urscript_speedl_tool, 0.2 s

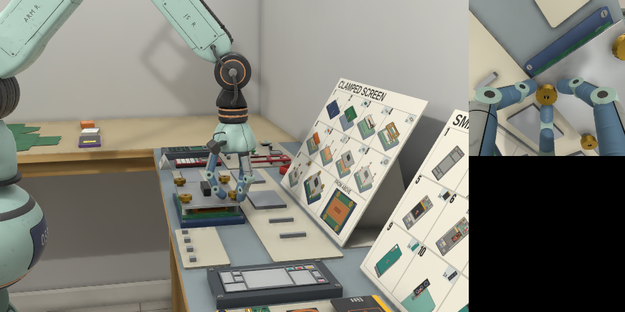R -3 352 1138, 0 100 0, -57 0 82, 30, tips 0 -23 147, 20 11 146, -20 12 146. Base. Camera 410, 0 24 97, 100 1 0

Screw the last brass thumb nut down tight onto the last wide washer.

speedl(in_tool([0.000, 0.000, 0.000, -0.01, 0.00, -2.19]), a=5)
rq_move(218)
set_thumb([0.000, 0.027, -0.005])
set_index([-0.019, -0.011, 0.000])
set_middle([0.019, -0.008, 0.000])
set_base([0.000, 0.000, 0.00])
